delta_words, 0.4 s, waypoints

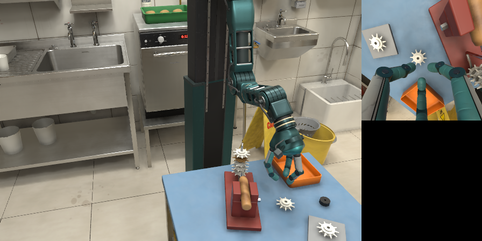R 303 620 716, 2 99 -14, -46 14 88, 29, tips 0 -23 152, 19 11 152, -20 11 152. Base. Camera 1591, -1 50 86, 100 2 0

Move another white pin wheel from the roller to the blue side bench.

R left 68 up 108 away 61 tipnear 12 cw 4 tipright 2 open 1t500500500i500500500m500500500 B500500500
